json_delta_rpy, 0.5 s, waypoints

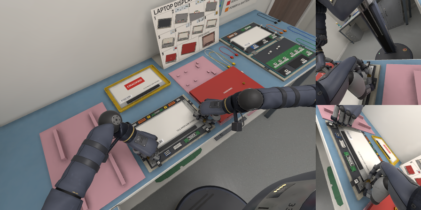R 412 -155 0, 5 3 -100, 84 54 5, 3, tips 17 33 106, 19 58 108, 7 45 63, -10 43 56, -22 41 51. L 421 121 2, -5 -3 -100, 80 59 -6, 4, tips 18 -33 106, 18 -58 108, 7 -45 63, -10 -42 56, -22 -42 51. Base. Camera 216 185 634, 50 -30 -82, -58 -82 -5

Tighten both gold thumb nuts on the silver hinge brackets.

{"right": {"position": {"x": 1.0, "y": 1.3, "z": 2.3}, "rotation": {"roll": 0.4, "pitch": -0.1, "yaw": 48.2}, "grip": 0.07, "thumb": {"thumb_x": -0.1, "thumb_y": -1.1, "thumb_z": 0.7}, "index": {"index_x": -0.5, "index_y": 3.7, "index_z": 0.1}, "middle": {"middle_x": 0.0, "middle_y": 0.0, "middle_z": 6.0}, "ring": {"ring_x": 0.0, "ring_y": -1.0, "ring_z": 4.0}, "little": {"little_x": 0.0, "little_y": -1.0, "little_z": 3.0}}, "left": {"position": {"x": 1.5, "y": 2.4, "z": 1.1}, "rotation": {"roll": -0.1, "pitch": 0.1, "yaw": 48.7}, "grip": 0.06, "thumb": {"thumb_x": 0.0, "thumb_y": 1.0, "thumb_z": 0.0}, "index": {"index_x": 0.0, "index_y": -3.6, "index_z": 0.0}, "middle": {"middle_x": 0.0, "middle_y": 2.0, "middle_z": 7.0}, "ring": {"ring_x": 0.0, "ring_y": 1.0, "ring_z": 3.0}, "little": {"little_x": 0.0, "little_y": 1.0, "little_z": 3.0}}}
